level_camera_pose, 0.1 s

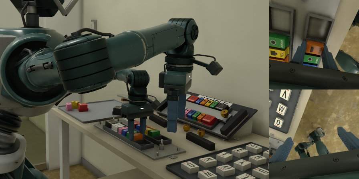R 108 223 767, 0 100 0, -29 0 -96, 110. L 19 398 1146, 0 100 0, -83 0 -55, 36. Base. Camera 435, 1 19 98, 100 -3 0
R527556442500600500471500404110 L505599537500600500417500445036 B500500500

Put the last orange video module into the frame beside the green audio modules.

L505599537500600501417501445051
